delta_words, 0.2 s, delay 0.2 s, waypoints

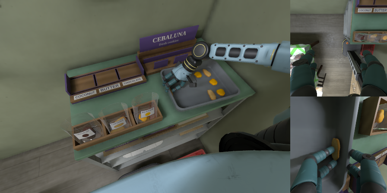R 114 528 390, -48 86 -14, -81 -50 -32, 19, tips 19 -17 130, 19 19 130, -19 16 130, -19 -12 129. L -394 197 81, 0 100 0, 94 0 34, 112, tips 19 66 131, 19 -66 131, -19 -66 131, -19 66 131. Base. Head -20 57. Camera 1417, 0 84 54, 100 0 0

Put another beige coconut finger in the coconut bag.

R left 4 down 4 near 2 tipaway 4 tipright 7 close 1t500500499i500501500m500501500r500500500 L right 0 B500500500 E502498
